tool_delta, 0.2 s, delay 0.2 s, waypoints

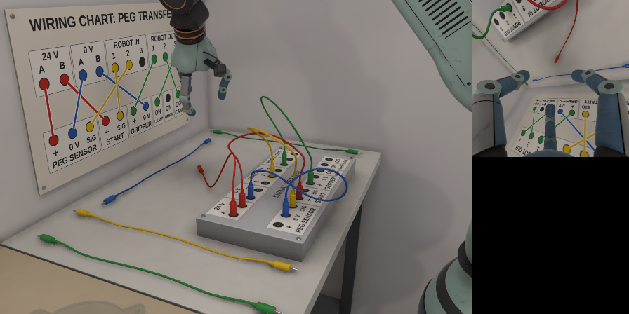R -80 217 941, 6 90 43, -99 12 -12, 77, tips 0 -46 147, 40 23 147, -41 23 147. Base. Camera 436, 0 36 93, 100 1 0

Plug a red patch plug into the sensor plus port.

R496502536501495463499t500500500i499499500m500500500
